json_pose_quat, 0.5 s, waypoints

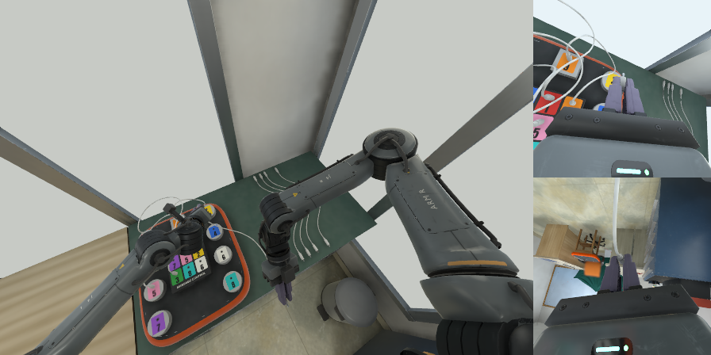R 212 -87 1043, -69 19 -70, 1 -96 -27, 10. L 601 63 1043, 74 -12 -66, 10 -96 28, 10. Base. Camera 224 -33 1670, 51 -27 -82, -46 -89 0
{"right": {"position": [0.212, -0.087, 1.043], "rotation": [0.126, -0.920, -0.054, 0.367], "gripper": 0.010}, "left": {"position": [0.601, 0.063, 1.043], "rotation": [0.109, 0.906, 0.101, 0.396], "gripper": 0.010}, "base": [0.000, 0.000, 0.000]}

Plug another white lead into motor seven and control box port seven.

{"right": {"position": [0.356, -0.092, 1.054], "rotation": [0.328, -0.911, -0.152, 0.197], "gripper": 0.000}, "left": {"position": [0.532, 0.236, 1.054], "rotation": [0.295, 0.875, 0.287, 0.255], "gripper": 0.000}}
